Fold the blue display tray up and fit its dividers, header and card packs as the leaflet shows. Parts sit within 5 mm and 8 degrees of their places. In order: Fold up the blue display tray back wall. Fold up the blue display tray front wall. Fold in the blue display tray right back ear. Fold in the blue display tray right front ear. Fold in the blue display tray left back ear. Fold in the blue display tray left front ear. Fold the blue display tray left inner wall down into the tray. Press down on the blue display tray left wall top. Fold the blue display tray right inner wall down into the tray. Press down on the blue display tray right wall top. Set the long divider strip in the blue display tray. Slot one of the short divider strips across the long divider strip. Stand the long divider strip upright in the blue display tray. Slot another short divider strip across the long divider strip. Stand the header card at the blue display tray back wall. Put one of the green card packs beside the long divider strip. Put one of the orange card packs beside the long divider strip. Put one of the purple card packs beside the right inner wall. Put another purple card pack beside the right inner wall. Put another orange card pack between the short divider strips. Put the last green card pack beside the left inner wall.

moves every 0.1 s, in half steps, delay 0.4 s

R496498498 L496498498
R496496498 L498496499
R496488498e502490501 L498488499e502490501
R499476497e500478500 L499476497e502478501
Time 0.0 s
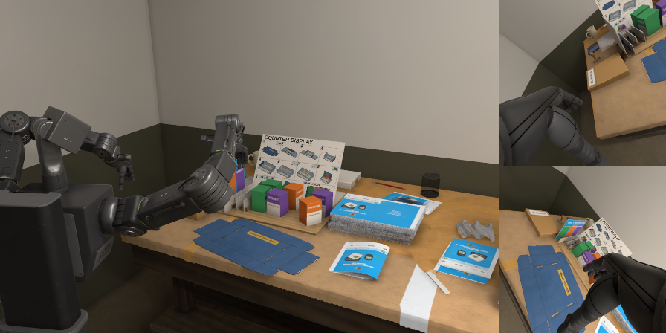C520 R485638608500600500517500598080t513490603i518589604m503590605r489590602l476588586e473616514 L381665659500600500483500402080t513510603i518411604m503410605r489410602l476412586e303601628

R499460497e500462500 L497462497e502462501
R497448497e500452500 L497448497e500452500
R496436498e501444503 L496436498e499444497
R496434498e500442504 L498434499e501442498
R498434499e500442504 L498434499e501442498
R498440499e501444503 L498442499e502446501
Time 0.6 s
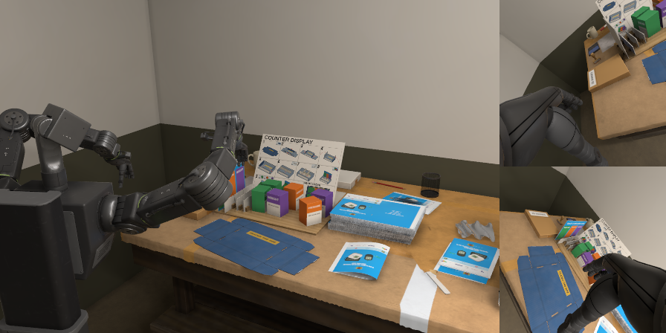C520 R485634608500600500517500598080t513490603i518589604m503590605r489590602l476588586e473611514 L381661659500600500483500402080t513510603i518411604m503410605r489410602l476412586e303596628

R499442497e502446501 L497444497e500446500
R497442497e502446501 L497444497e499446502
R497440497e502444501 L497442497e500444500
R496442498e502444501 L496442498e502444501
R496442498e502444501 L496442498e502444501
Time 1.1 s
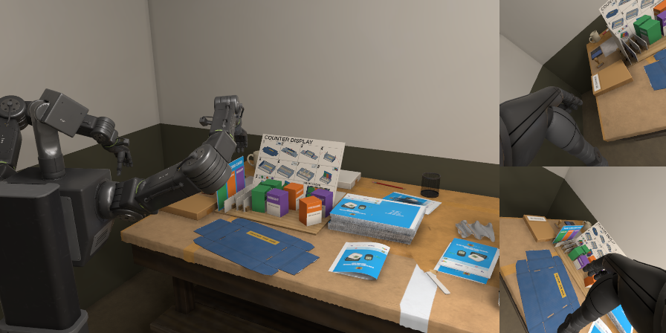C520 R485622608500600500517500598080t513490603i518589604m503590605r489590602l476588586e473600515 L381648659500600500483500402080t513510603i518411604m503410605r489410602l476412586e303585627

R496442498e502444501 L496442498e502444501
R496444498e500444500 L498444499e502444501
R496444498e500444500 L498444499e502444501
R497444497e500444500 L498446499e502444501
R497442497e500444500 L497442497e502444501
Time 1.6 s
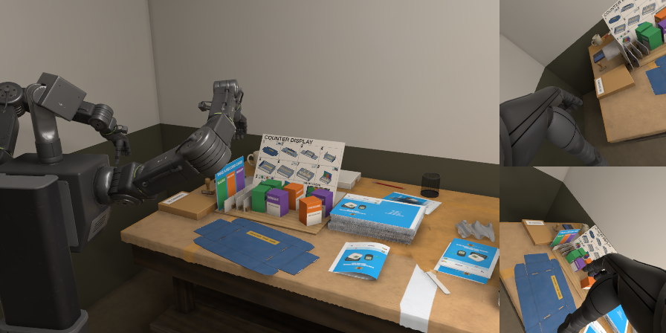C520 R485610608500600500517500598080t513490603i518589604m503590605r489590602l476588586e473589515 L381637659500600500483500402080t513510603i518411604m503410605r489410602l476412586e303574627

R497442497e502444501 L497442497e502444501
R496440498e501442503 L497442497e500444500
R496442498e501444503 L496444498e502446501
R496444498e501446503 L496446498e502446501
R498450499e501448498 L496450498e501448503
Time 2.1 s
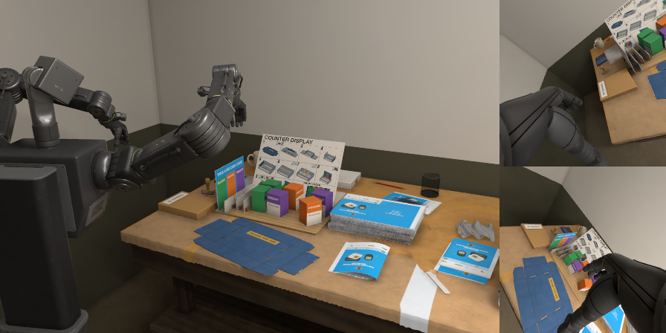C520 R485599608500600500517500598080t513490603i518589604m503590605r489590602l476588586e473578515 L381626659500600500483500402080t513510603i518411604m503410605r489410602l476412586e303563627

R497460497e501452498 L496460498e503452503
R497474497e501466498 L497474497e503466503
hold
hold
L498496499
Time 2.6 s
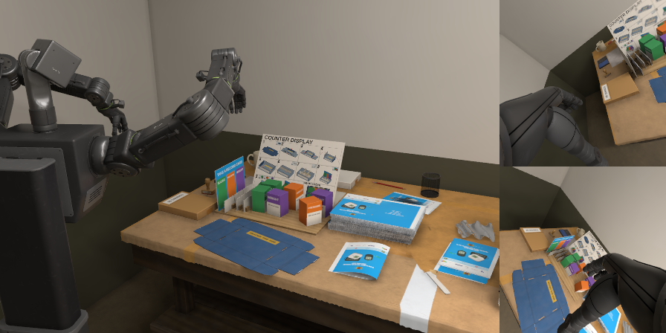C520 R485589608500600500517500598080t513490603i518589604m503590605r489590602l476588586e473567515 L381615659500600500483500401080t513510603i518411604m503410605r489410602l476412586e303552627

hold
hold
hold
hold
B501495497
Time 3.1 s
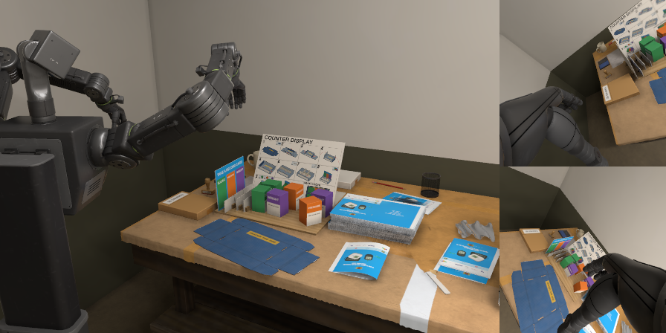C520 R485587608500600500517500598080t513490603i518589604m503590605r489590602l476588586e473565514 L381613659500600500483500402080t513510603i518411604m503410605r489410602l476412586e303550628

B504487490
B507477483
B510468477
B512459471
B513452465
B514447461
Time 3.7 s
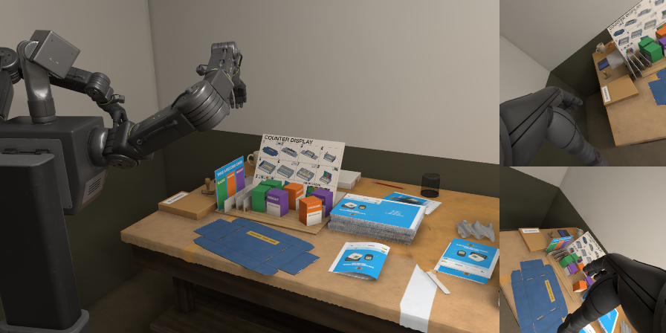C520 R488586606500600500519500598080t513490603i518589604m503590605r489590602l476588586e477565512 L385613658500600500481500402080t513510603i518411604m503410605r489410602l476412586e310550630

R500498494 B516443459
B517441458
B516440457
B515442458
B515445460
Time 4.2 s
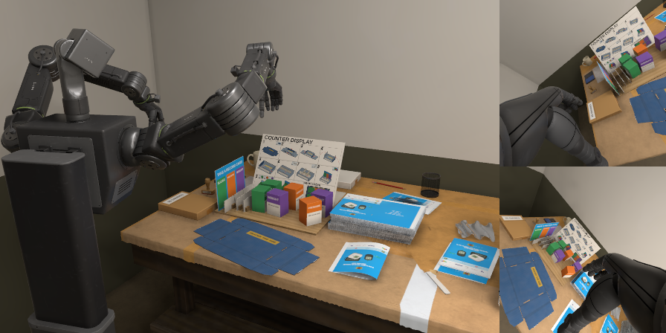C520 R520587592500600500530500595080t513490603i518589604m503590605r489590602l476588586e498565499 L424613657500600500470500405080t513510603i518411604m503410605r489410602l476412586e347550637

B514449463
B513455467
B511463473
B508472480
B505481487
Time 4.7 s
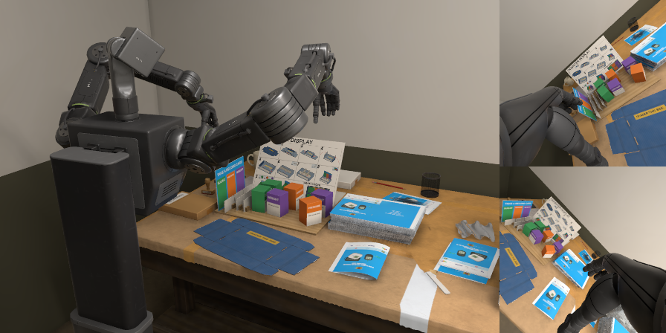C520 R557587569499600500544500590080t513490603i518589604m503590605r489590602l476588586e520565481 L472613647499600500456500410080t513510603i518411604m503410605r489410602l476412586e391549639

B503491493
hold
hold
hold
hold
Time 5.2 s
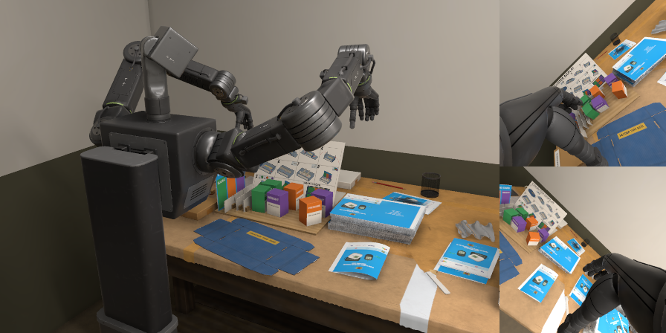C520 R575587555499600500551500586080t513490603i518589604m503590605r489590602l476588586e530565472 L495613639499600500449500414080t513510603i518411604m503410605r489410602l476412586e410549638

hold
hold
hold
hold
hold
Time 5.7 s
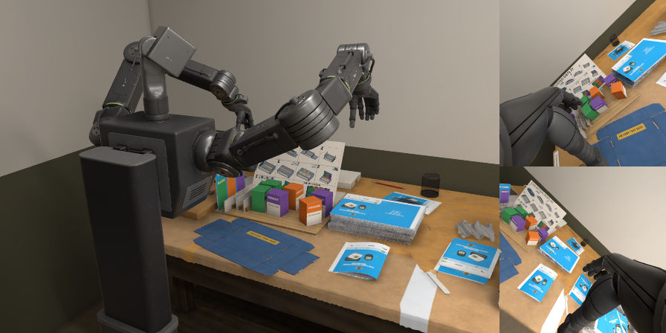C520 R574586555500600500551500586080t513490603i518589604m503590605r489590602l476588586e530565472 L495613639500600500449500414080t513510603i518411604m503410605r489410602l476412586e411550638

Lt500502500i500497499m500499500
Lt500508496i500491495m500494497r500497499l500499499
Lt499514492i500485491m500490494r500490495l499494496
Lt498516489i500484489m500483489r500487492l499491493
Lt500513490i500486489m500488491r500486490l498485486
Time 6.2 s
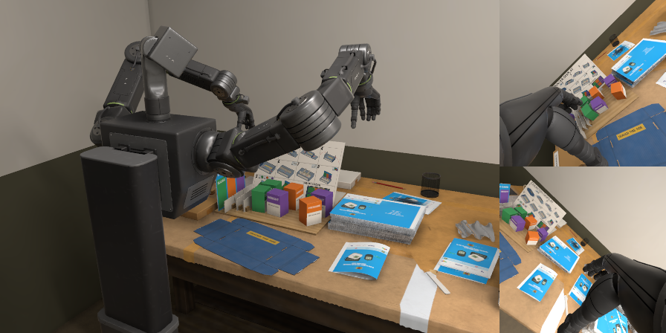C520 R574586555500600500551500586080t513490603i518589604m503590605r489590602l476588586e530565472 L495613639500600500449500414080t513510603i518411604m503410605r489410602l476412586e411550638

Lt500508493i500490491m500491493l499489489
Lm500494495r500493494
Lt501502498i500498497m500496497r500495496
hold
R500504500 Ll499497497
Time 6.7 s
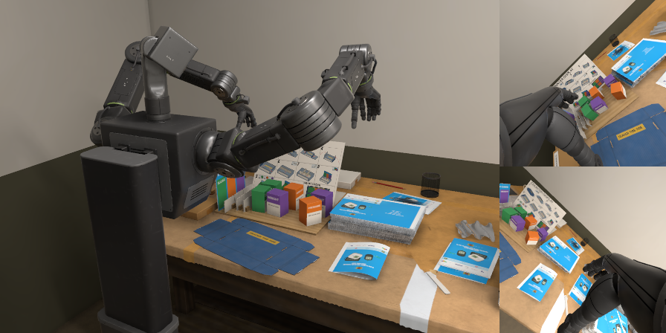C520 R574586555500600500551500586080t513490603i518589604m503590605r489590602l476588586e530565472 L495613639500600500449500414080t512529592i518393594m503394595r489395593l476402578e411550638

R509520504501502503500e516514504
R522548514501504507500e533530509 Ll499497496
R537584526499508513500e556550521 Ll499497497
R545624543498510516500e573570532
R546664560496510520500e587590547
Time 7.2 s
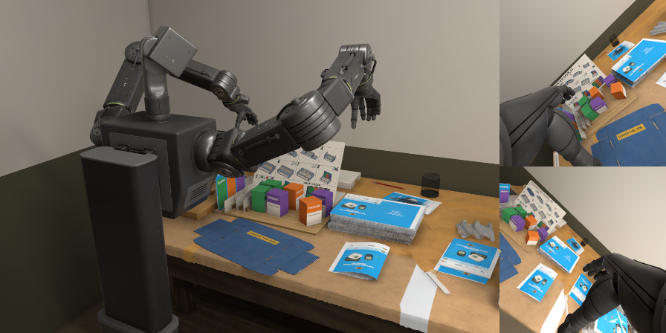C520 R575587555500600500551500586080t513490603i518589604m503590605r489590602l476588586e530565472 L495613639500600500449500414080t513531589i518390590m503389591r489389588l475398573e411550638

R535702584495510524500e595612563 L498500499
R512732607490508524500e599630584
R477754629486504522500e593640605
R437764647486498518500e584648628
R396766656484496513500e565646646
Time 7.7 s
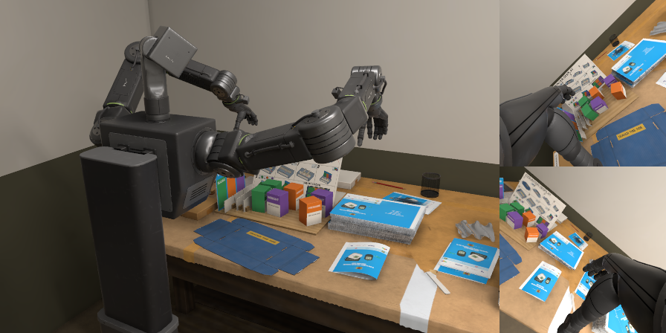C520 R582608562489599499556507583080t513490603i518589604m503590605r489590602l476588586e544579478 L495613639500600500449500414080t513531589i518390590m503389591r489389588l474395570e411550638

R369752654484500508500e545636657
R361722637482508501500e530606664
R367686616485514494500e514580660
R383650594488516486500e502556646
R399620577494514482500e495538632
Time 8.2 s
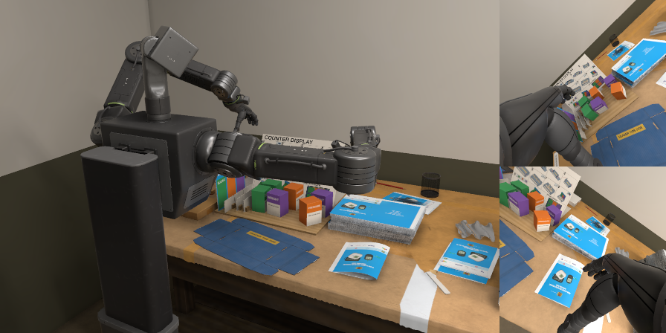C520 R575659588474596490555523580080t513490603i518589604m503590605r489590602l476588586e560608503 L495613639500600500449500414080t513531589i518390590m503389591r489389588l474395569e411550638

R418592561498510480500e490524617
R436568549502506479500e489514595
R455546535503504482500e489506573
R471526523504502486500e492500551
R485512511e496500526
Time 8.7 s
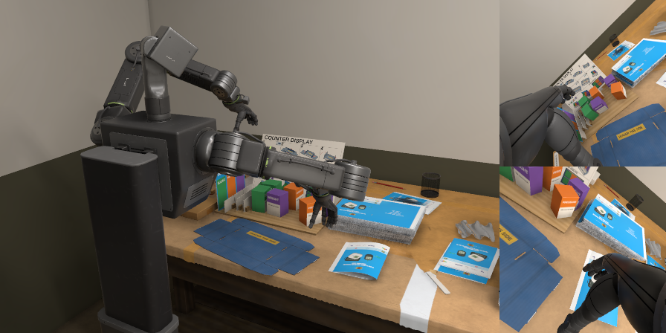C520 R551693609477596483562528573080t513490603i518589604m503590605r489590602l476588586e561619531 L495613639500600500449500414080t513531589i518390590m503389591r489389588l474395569e411549638

R492504503
hold
hold
hold
hold
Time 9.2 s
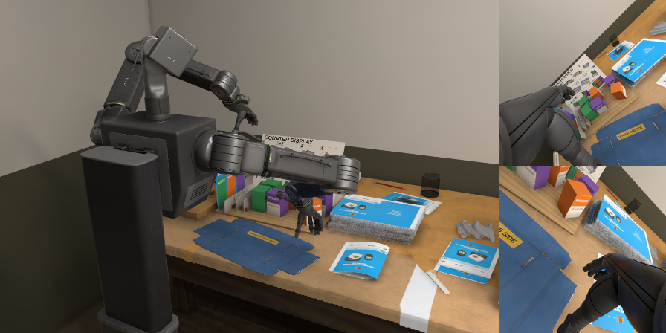C520 R545701615486598484566521572080t513490603i518589604m503590605r489590602l476588586e559620541 L495613639500600500449500414080t513531589i518390590m503389591r489389588l474395569e411549638

R496496498
R494496498
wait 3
R502528505 L480510528494506504500t500497502i500503502m500503502r500504503l501502502
R507556509 L464524556491512507500t500492507i500508507m500509507r500509507l502506507
R511582515 L453554578488514508500t500489509i500511509m500512509r500513509l502509509
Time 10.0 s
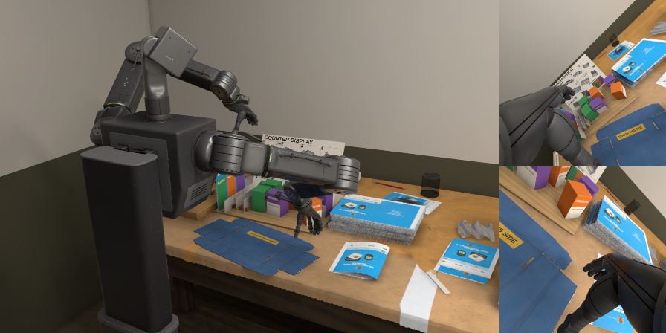C520 R544701615486598485567521572080t513490603i518589604m503590605r489590602l476588586e559620541 L495613639500600500449500414080t513531589i518390590m503389591r489389588l474395569e411549638

R513584516 L451584581491512507500t500491507i500512508m500512508r500513509l502508508e457558547
R508562512 L455606572493508506500t500494504i500514508m500512507r500512507l501509508e469560543
R505534504 L459618563496506505500t500496502i500506503m500505503r500505503l500509507e478562538
L462622556497506503500t500495503i500504503m500504503r500505503l500505504e483566536
L463624554497506503500t500494503i500503502m500504502l500504503e484568534
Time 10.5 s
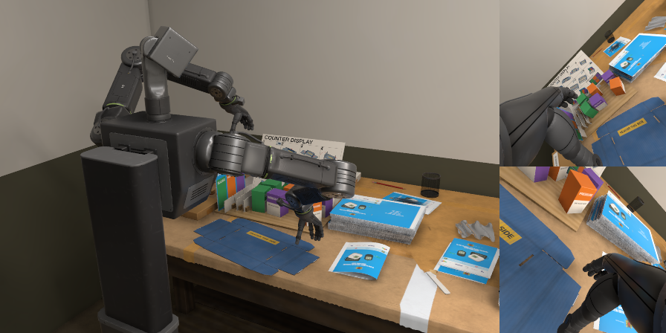C520 R546711617486598484566521572080t513490603i518589604m503590605r489590602l476588586e557626544 L489620649496600495444493418080t513522597i518401598m503401600r489401597l476403578e404556644

R498500499502498501500 L464624555t500494503i500503502m500501501r500502501e489570532
L464626556497504501500t500495501i500507503m500505502e486584533
L466626557497504501500t500499500i500501500m500501500e484596532
L466626555497504501500t500497501i500502501e484600528
L467626553497504503500t500499501i500498499m500499500e484606524
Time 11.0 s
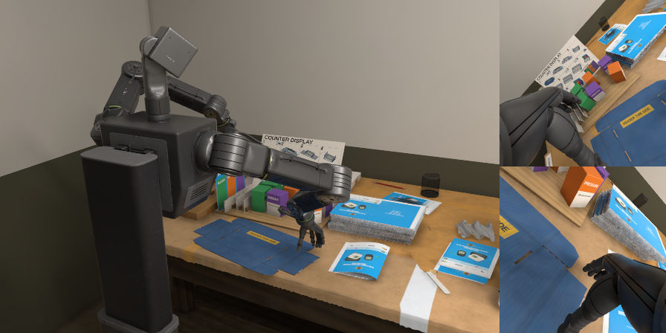C520 R547716618486598485566521572080t513490603i518589604m503590605r489590602l476588586e556628545 L482644661493599492440489421080t513514602i518410604m503409605r489410602l476411585e401569651

L467626553497504503500t500499501
L466626555497504501500
L468626556497504501500i500499500
L468626556499504502500e504596502
L468624556499504502500e510592498
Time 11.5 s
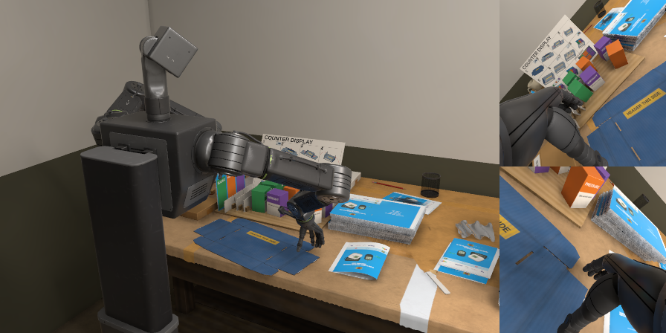C520 R547716618486598485566521572080t513490603i518589604m503590605r489590602l476588586e556628545 L476669672490599489438485423080t513510603i518412604m503410605r489409602l476412586e398588657

L469624559497504501500e520588493
L469624559497504501500
L471624559497506503500
L473618556497506503500
L481584540
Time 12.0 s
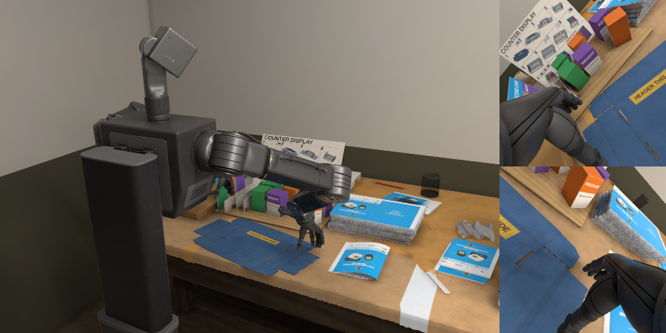C520 R547716618486598485566521572080t513490603i518589604m503590605r489590602l476588586e556628545 L470695684488598487436482425080t513510603i518411604m503410605r489409602l476412586e398605657

L489546521
hold
L499502502503500499500
hold
hold
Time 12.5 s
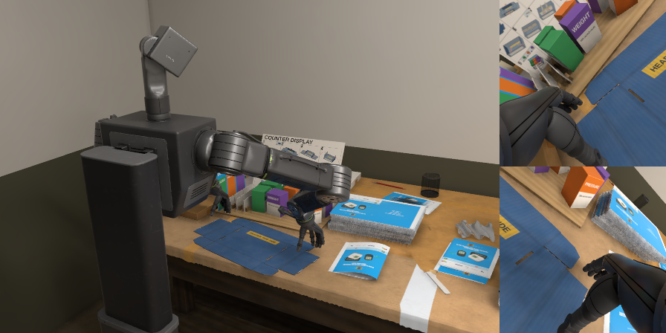C520 R547716618486598485566521572080t513490603i518589604m503590605r489590602l476588586e556628545 L465715693486598484434478428080t513510603i518411604m503410605r489409602l476412586e405620654

hold
hold
hold
L498496495
hold
hold
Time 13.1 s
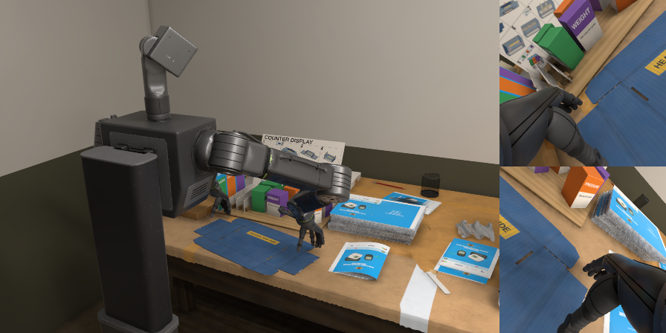C520 R547716618486598485566521572080t513490603i518589604m503590605r489590602l476588586e556628545 L465716694486598485434479428080t513510603i518411604m503410605r489409602l476412586e405621653

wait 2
R496512498 L496512498
R494526498 L496524498
R494532498 L494532498
R494532498 L495530496
R497528497 L495528496
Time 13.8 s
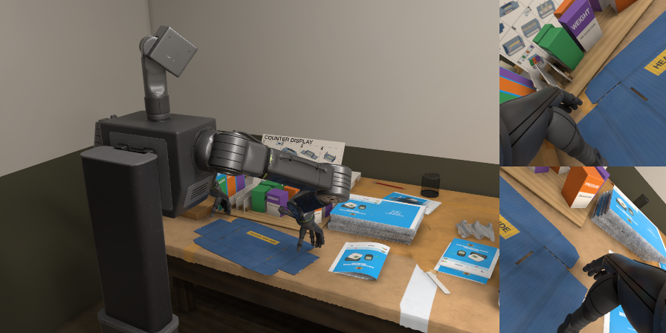C520 R547716618486598485566521572080t513490603i518589604m503590605r489590602l476588586e555628545 L465716694486598485434479428080t513510603i518411604m503410605r489409602l476412586e405621653

R495526496 L496526494
hold
R497510497500502500500
L497506497
hold
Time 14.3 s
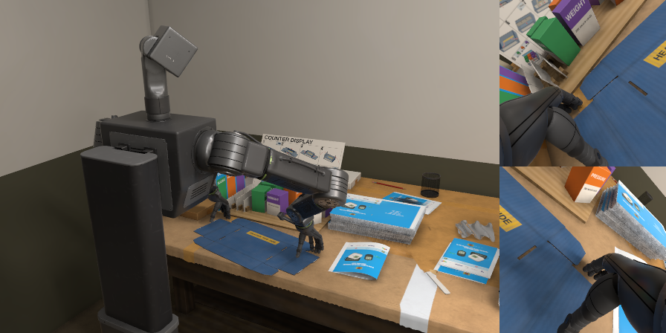C520 R546722618486598485566521572080t513490603i518589604m503589605r489590602l476588586e553631547 L464722694486598485434479428080t513510603i518411604m503410605r489409602l476412586e407626651

hold
hold
R493502491497498501500m500500501 L489502485
R487500484497496501500e506492496 L479498472497498501500
R484498476497494503500m500500502 L469498459497494503500m500501501e457484510
R481500473497492503500 L461498449497492503500e448486511
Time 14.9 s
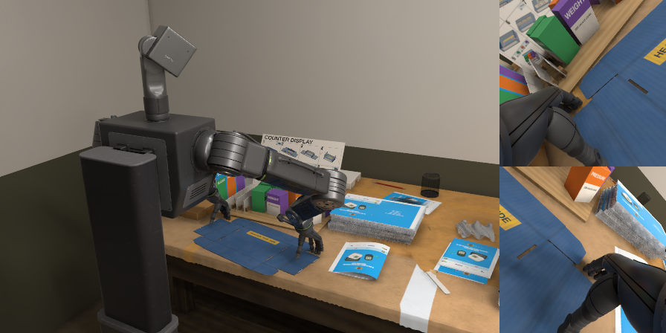C520 R546723618487598486567519572080t513490603i518589604m503589604r489590602l476588586e553632547 L464723694487598486434481428080t513510603i518411604m504410605r489409602l476412586e408627651

R480500470497490503500m501495502 L455498440497490501500m500505501e443490507
R480502470499490502500m501493502 L454498438497490501500m500505501
R480502470499490502500m501492502 L456500439497490501500m500505501
R480502470499490502500 L458500439497490501500
R482502471497490501500m500493501 L458500439497490501500
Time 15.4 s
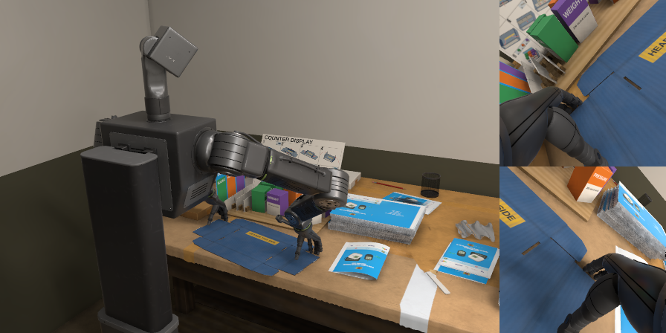C520 R544722615487598485564520574080t513490603i518590604m503595605r489590602l476588586e554631545 L460723688487598485436480426080t513510603i518410604m503407605r489409602l476412586e399624653

R482502471497490501500m500494500 L459500442500490500500
R481502473497490501500 L459500442500490500500
R481502473499490502500m499496500 L459500442500490500500
R481500473499490502500m499498500 L459498442498490499500m500501501e462504493
R483500473499490502500 L459500442498490499500
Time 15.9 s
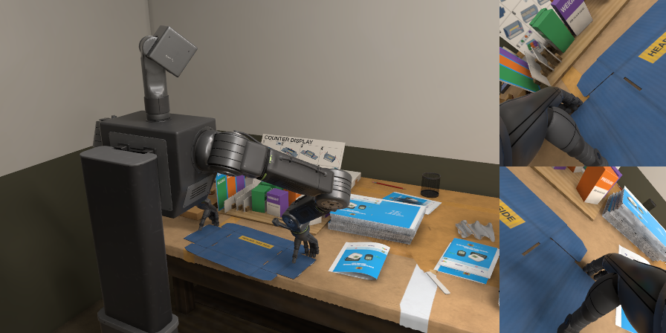C520 R541722610488598484559520578080t513490603i518589604m504590606r489590602l476588586e555630541 L452723677488598484441479422080t513510603i518411604m503411605r489409602l476412586e388624652

R483500473499490502500m500499500 L461500443498490499500m501500500
R484500476499490502500m500500501 L462500445497490501500
R488500482m500501500 L473500461m500501500
R491498490 L483496478
R498488499 L497486497m499500500
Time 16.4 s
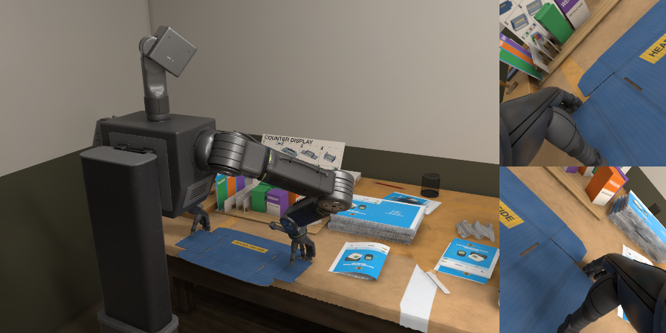C520 R537723605489598483553520582080t513489603i518589604m503587605r489590602l476588586e556630537 L444722666489598483446480418080t513510603i518411604m503411606r489409602l476412586e378625650

R505474509 L504474506500500500500
R507474509m500501500 L505474509
R504482506
R500492500 Lm500499500
hold
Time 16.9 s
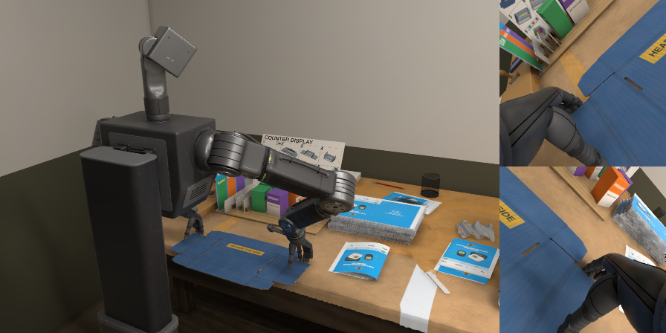C520 R536722603489598483550521584080t513489603i518589604m503588605r489590602l476588586e557629536 L440722660489598482449479416080t513510603i518411604m503411606r489409602l476412586e375625649

hold
hold
hold
hold
R501500498
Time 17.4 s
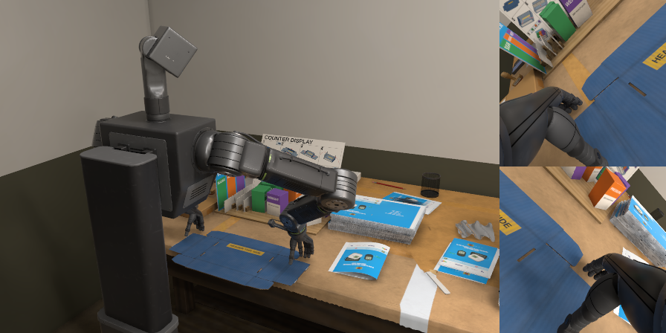C520 R536719604489598482550521584080t513489603i518589604m503589605r489590602l476588586e557628536 L441719661489598482449479416080t513510603i518411604m503410605r489409602l476412586e374623650

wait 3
R496468509 L524498462509506493500
R493438523504498502500e511470509 L551496428520514484500e515534491
R482426543507494503500 L573494398529520477500e523552486
R469438559511492505500 L580492390533520473500e532562481
R453462578514488508500 L580492390531520472500e538566477
R440482592518486509500 L576496395530520474500e543568475
R434496602521486511500 L568500405527518477500e546564473
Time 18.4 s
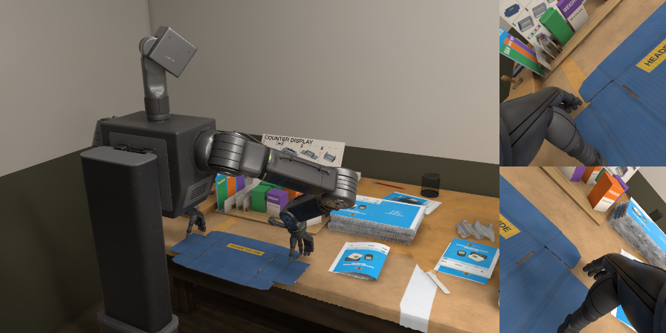C520 R536714606489598483550520584080t513489603i518589604m503589605r489590602l476588586e559625536 L445719656493599488445486417080t513510603i518411604m503410605r489409602l476412586e376627648

R430504605521486511500 L561504415524516479500
R428506606523484512500 L551506428520514482500
R428508606523484512500 L543510438517512485500
R426508606523484512500 L533514453514510488500
R429506603524486510500e448530569 L523518464510508491500
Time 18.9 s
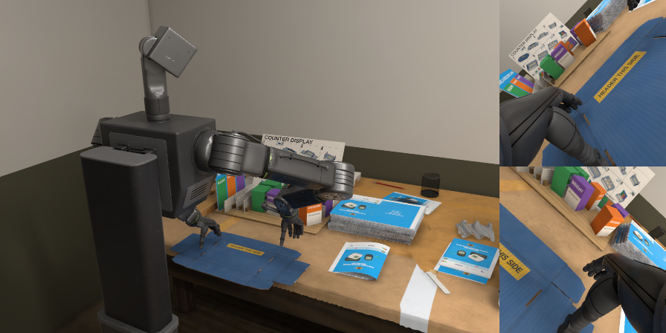C520 R526708623484598493542513590080t513489603i518589604m503589605r489590602l476588586e555627548 L461718636509599509434513426080t513510603i518411604m503410605r489409602l476412586e384640644

R448504574518490508500e461518553 L514522478
R470502542e477512529 L507522488
Re491504511 L503516493
L500508496
hold
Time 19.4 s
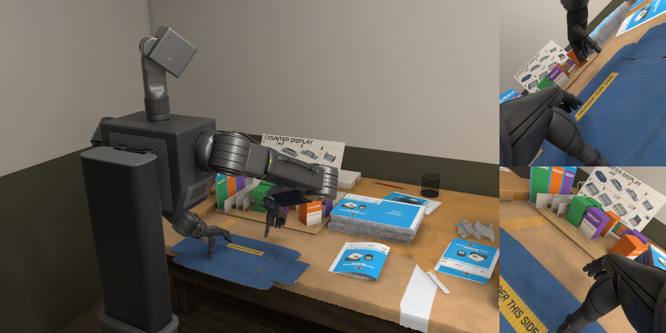C520 R512710645476597505531503595080t513489603i518589604m503589605r489590602l476588586e546633561 L469721626519596518431526433080t513510603i518411604m503410605r489409602l476412586e390648639

L498502499t501501500
hold
hold
hold
Rt504503501i500502499m500501500
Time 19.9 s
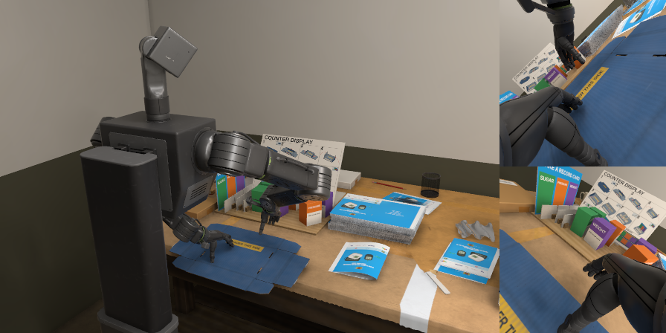C520 R510710648475596508529500596080t513489603i518589604m503589605r489590602l476588586e545634563 L470723625519596519430527433080t512510603i518411604m503410605r489409602l476412586e390649638

Rt528520501i501508497m500507499r500503499
Rt548545491i503521488m500519495r499510496l498503498
Rt545567474i504529480m501527490r497520490l495508494
Rt514575461i504524481m501526487r497523486l492514488
Rt489557467i502512488m501520486l492513487
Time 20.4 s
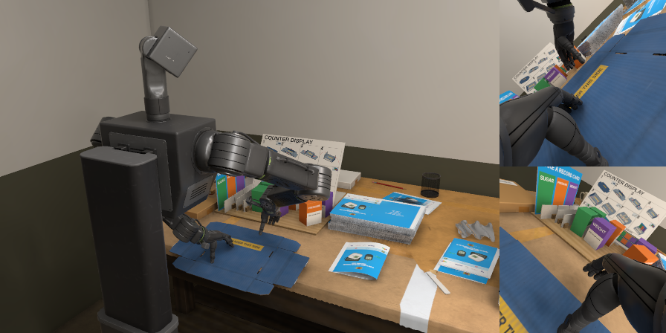C520 R510710648475597508530500596080t515491604i518589604m503590605r489590602l476588586e545634563 L470723625519596519430527433080t513511603i518411604m503410605r489409602l476412586e391649638

Rt481531482r498510492 L499498497501500498500
Rt490509495i500499501m500504496r499505496l497503496
Rt496502500i499486510m500493506r500499500l499501499
Rt501498502i498465512m500472513r501483510l501494504
Rt503496503i498456505m500455509r502463510l504477509
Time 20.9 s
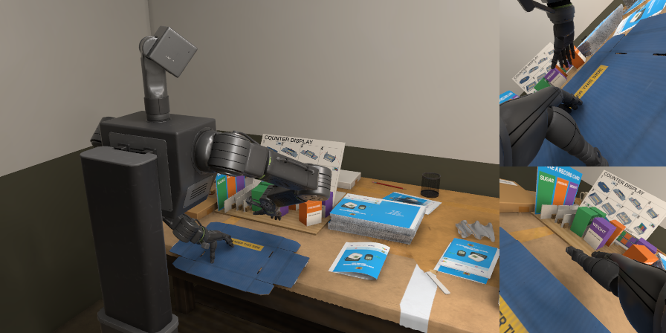C520 R510710648475597508530500596029t558580566i522619583m504625590r486616588l468601575e545634563 L470723625519596519430527433080t513511603i518411604m503410605r489409602l476412586e390649638

Ri498466496m500457500r503456501l505463505 L500500500
Rt503498501m500474495r502466494l504466497
Ri500494497r501483493 Lt501501500
Rt500499500i500497498m500495497l501493496
Rl501498498
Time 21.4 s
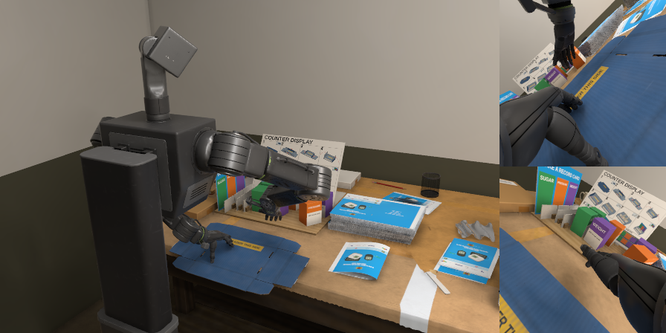C520 R510710648475597508530500596000t552582566i520579594m504590600r487591596l470585583e545634563 L470723625520596519431528433080t513511603i518411604m503410605r489409602l476412586e390649638

R493520501
R485558505
R476588505
R476596501
R475576492
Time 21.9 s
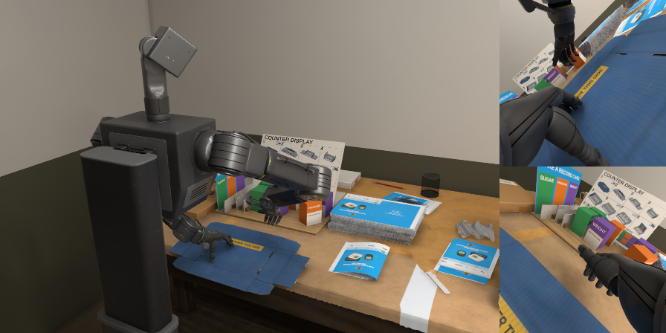C520 R510710648475597508530500596000t554581567i519568588m504571594r489566589l473558577e545634563 L470723625520596519431528433080t513511603i518411604m503410605r489409602l476412586e390649638

R477546477 L499500497
R475520466 Lt500499500
R476506460
R480498466
R486496477
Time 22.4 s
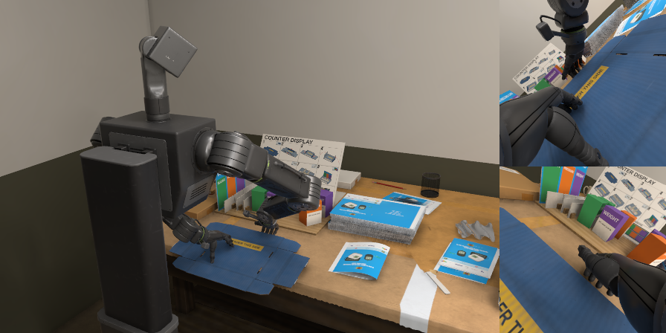C520 R506725649475596507529500596000t554580567i519568588m504571593r489566589l473558576e536644564 L470723625520596519431528433080t513511603i518411604m503410605r489409602l476412586e390649638

R494494489 L503496499496504505500
L505492498490510513500
L509486495485514522500e520464530
L511482494480518527500
L512478492478520528500
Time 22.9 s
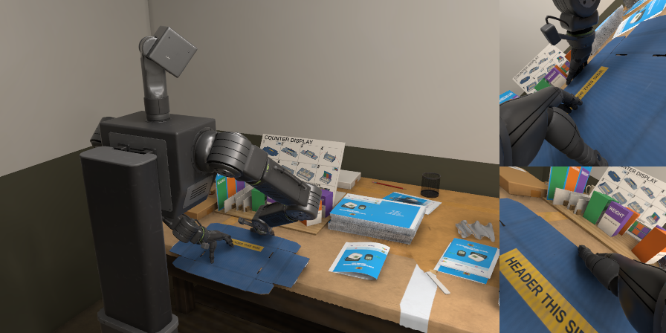C520 R502726643475597508530500596000t554580567i519568588m504571593r489566589l473558576e537646559 L470723625520596519431527433080t513511603i518411604m503410605r489409602l476412586e390649638

L512478492478522528500
L513486490479518524500
L510500491
L510514491492506510500
R499498497 L508524492496502505500
